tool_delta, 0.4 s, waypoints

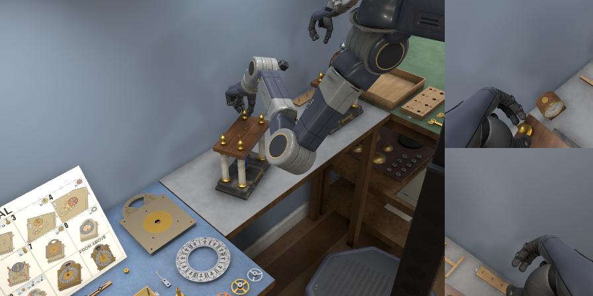R 300 755 1507, 0 100 1, -68 0 73, 28, tips 15 25 125, 24 68 125, 6 68 125, -10 40 66, -21 39 59. L 16 848 1216, 0 100 1, 59 0 -81, 22, tips 16 -28 124, 24 -66 125, 6 -66 125, -10 -40 65, -22 -40 59. Base. Camera 1889, -4 63 77, 100 7 0

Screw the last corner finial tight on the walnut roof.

R500500500500500500501t500500500i500500500m500500500r500500500l500500500 L499500502499499500501t500500500i500500500m500499501r500500501l500501501 B500500500
